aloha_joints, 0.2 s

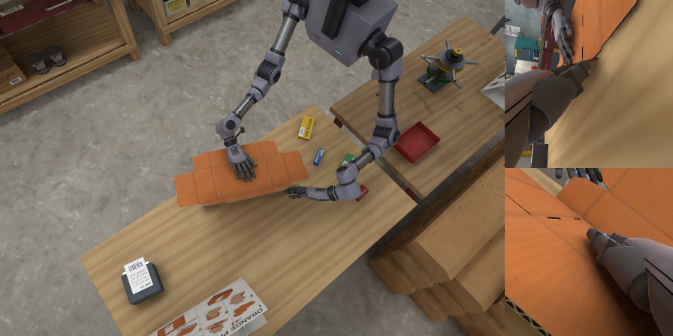R joints 38 -13 43 49 -65 -81, 598 42 752, 7 37 -93, 28 88 37, 30, tips 56 104 74, 30 143 97, 5 154 101, -20 145 97, -45 124 83. L joints 8 34 94 71 -60 -97, 555 379 828, 62 6 -78, -17 98 -6, 30, tips 56 -104 74, 30 -143 97, 5 -153 102, -20 -145 97, -44 -120 88. Torso joints 440. Base. Camera 1093 516 2190, -33 -28 -90, -72 69 5
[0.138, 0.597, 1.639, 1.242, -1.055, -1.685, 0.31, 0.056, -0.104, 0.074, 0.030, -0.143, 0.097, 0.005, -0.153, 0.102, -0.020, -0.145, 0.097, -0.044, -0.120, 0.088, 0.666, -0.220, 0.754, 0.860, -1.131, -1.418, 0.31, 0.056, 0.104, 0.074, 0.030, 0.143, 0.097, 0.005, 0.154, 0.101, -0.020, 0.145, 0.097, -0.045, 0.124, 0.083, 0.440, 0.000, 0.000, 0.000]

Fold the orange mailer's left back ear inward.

[0.007, 0.618, 1.772, 1.198, -0.953, -1.669, 0.30, 0.056, -0.104, 0.074, 0.031, -0.144, 0.096, 0.005, -0.153, 0.102, -0.020, -0.145, 0.097, -0.044, -0.122, 0.085, 0.679, -0.235, 0.708, 0.767, -1.122, -1.364, 0.15, 0.055, 0.104, 0.074, 0.030, 0.140, 0.101, 0.005, 0.133, 0.119, -0.019, 0.132, 0.109, -0.045, 0.124, 0.083, 0.440, 0.000, 0.000, -0.001]
